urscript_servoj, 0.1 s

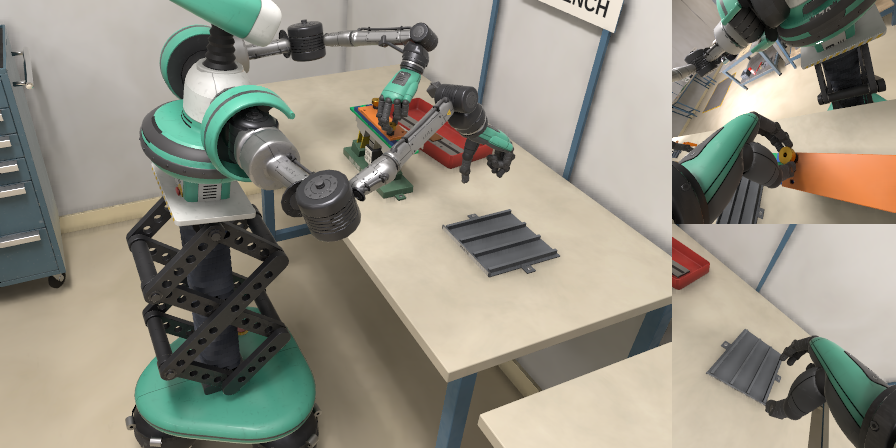R joints 93 88 -65 109 82 -74 22, 490 -410 1074, 1 0 -100, 100 -1 1, 65, tips 15 6 125, 24 86 126, 6 87 125, -10 40 66, -21 39 59. L joints 102 2 -78 58 124 -102 -87, 450 -84 1045, 1 0 -100, 87 49 1, 20, tips 15 -28 124, 24 -62 125, 6 -64 125, -10 -43 56, -22 -42 51. Torso joints 232. Base. Camera -279 -1309 1750, 35 73 -58, 91 -42 2
servoj([1.6145, 1.5393, -1.1264, 1.9065, 1.4368, -1.2955, 0.3887]) # right
rq_move(82) # right
set_thumb([0.015, 0.006, 0.125]) # right
set_index([0.024, 0.086, 0.126]) # right
set_middle([0.006, 0.087, 0.125]) # right
set_ring([-0.010, 0.040, 0.066]) # right
set_little([-0.021, 0.039, 0.059]) # right
servoj([1.7733, 0.0425, -1.3656, 1.0173, 2.1708, -1.7829, -1.5149]) # left
rq_move(202) # left
set_thumb([0.015, -0.028, 0.124]) # left
set_index([0.024, -0.062, 0.125]) # left
set_middle([0.006, -0.064, 0.125]) # left
set_ring([-0.010, -0.043, 0.056]) # left
set_little([-0.022, -0.042, 0.051]) # left
set_torso([0.232])
set_base([0.000, 0.000, 0.0000])

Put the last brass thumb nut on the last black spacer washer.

rq_move(81) # right
set_thumb([0.016, 0.006, 0.125]) # right
set_little([-0.021, 0.039, 0.058]) # right
servoj([1.7757, 0.0216, -1.3650, 0.9870, 2.1697, -1.8125, -1.5508]) # left
rq_move(241) # left
set_thumb([0.014, -0.040, 0.121]) # left
set_index([0.023, -0.056, 0.123]) # left
set_middle([0.006, -0.058, 0.123]) # left
set_ring([-0.011, -0.042, 0.056]) # left
set_little([-0.021, -0.041, 0.052]) # left
set_base([0.000, 0.000, -0.0003])
